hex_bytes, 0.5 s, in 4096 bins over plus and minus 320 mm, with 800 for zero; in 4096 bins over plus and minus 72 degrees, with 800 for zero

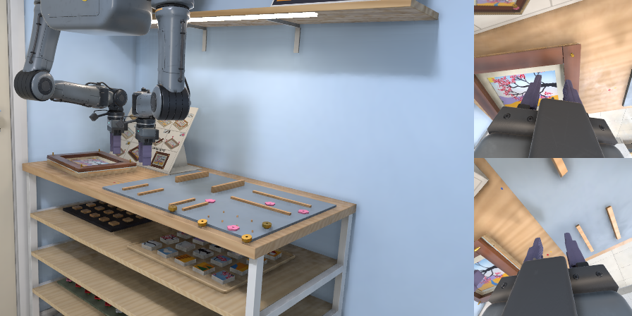R -314 317 1544, 0 100 0, 44 0 -90, 46. L -470 317 1724, 0 100 0, 44 0 -90, 45. Base. Camera 402, 1 18 98, 100 -6 0

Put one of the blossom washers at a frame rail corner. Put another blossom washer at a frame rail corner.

80080080080080080084080080080080080080084277D4B1610
